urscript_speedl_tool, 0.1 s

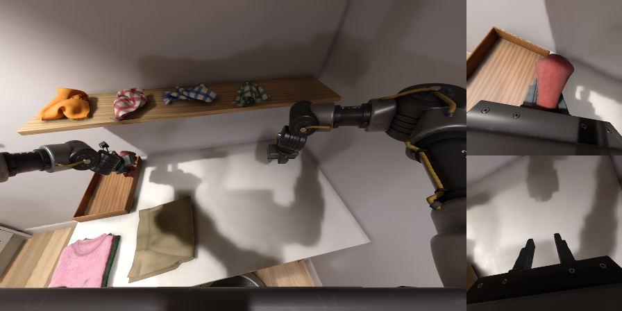R 190 534 455, -1 94 35, 100 1 2, 40. L -516 596 482, -24 77 59, 92 -1 38, 22. Base. Head 0 48. Camera 1527, 0 74 67, 100 0 0

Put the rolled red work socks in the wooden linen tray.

speedl(in_tool([0.000, 0.000, 0.000, 0.00, 0.00, 0.00]), a=5) # right
rq_move(163) # right
speedl(in_tool([0.008, -0.012, 0.012, 0.04, 0.01, 0.00]), a=5) # left
rq_move(206) # left
set_base([0.000, 0.000, 0.00])
set_head([0.00, 0.00])
